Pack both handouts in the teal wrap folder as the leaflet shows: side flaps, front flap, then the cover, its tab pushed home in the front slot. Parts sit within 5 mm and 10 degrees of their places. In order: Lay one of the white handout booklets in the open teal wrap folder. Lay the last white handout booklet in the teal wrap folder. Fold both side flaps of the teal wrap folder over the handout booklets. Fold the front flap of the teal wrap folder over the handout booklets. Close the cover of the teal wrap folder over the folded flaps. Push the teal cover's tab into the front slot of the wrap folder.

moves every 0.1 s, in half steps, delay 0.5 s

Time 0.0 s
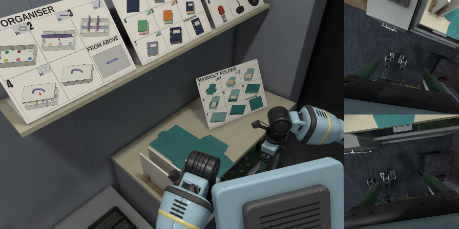C539 R579704423501600500564499577110e651669408 L509683359500600500563500577110e482665297

hold
R500496500 L500496500
R500486500e502484496 L502486500e503484496
R502472498e503468494 L504472498e507470495
R502462498e503458492 L502460498e507460495
R500454500e501452492 L500454500e512458497
R500448500e499448490 L500448500e514454496
R500454500e501452492 L500454500500500502500e510456497
R500456500502500502500e501454492 L500456500e510456497
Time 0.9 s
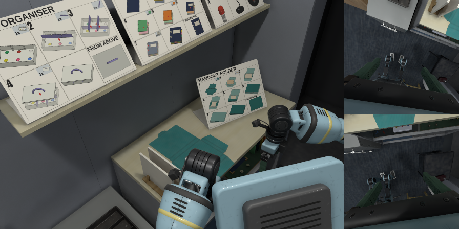C539 R579702423501600500564500577110e651668408 L509681359500600500564500577110e482664297

R500458500e501456494 L500458500e510458497
R500458500500500500500e499456494 L500458500e508460497
R500458500e499454494 L500458500e508458497
R500458500e499454494 L500458500e507458495
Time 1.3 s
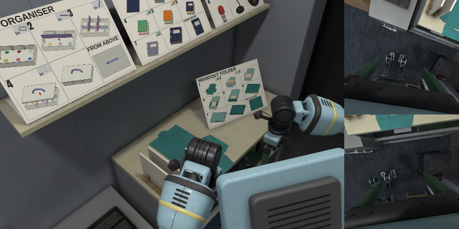C539 R579692422501600500564499577110e651658406 L510670359500600500564500577110e485655296

R500458500e500456496 L500460500e507458495
R500460500e502456496 L500460500e505460495
R500458500e501454494 L500456500e508458497
R500460500e500454496 L500458500e508460497
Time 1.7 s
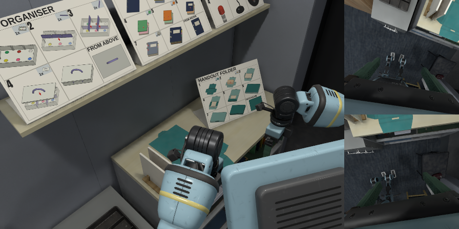C539 R579682422500600501564499577110e652648404 L510661359499600501563500577110e487645295

R500460500e500454496 L500460500e506460497
R498462502e500452496 L498464502e503460496
R498472502e500454498 L498474502e499462494
R498486502e500470500 L496486502500500498500e498478496
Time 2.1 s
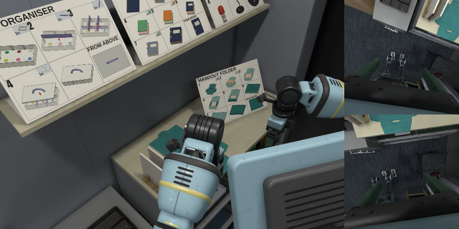C539 R579673422500600501564499577110e651638403 L510652359499600501564500577110e489636295

R498498500500500498500e498490502 L496498502
Re496502502
hold
hold
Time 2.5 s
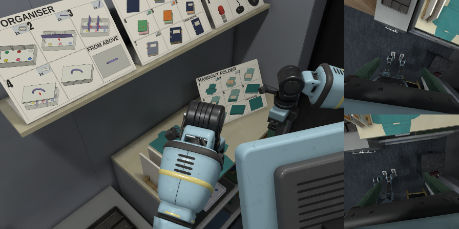C539 R579665422500600501564499577110e651627402 L510644359499600500563500577110e490627294

hold
hold
R500500502500500502500
R503500506500502504500
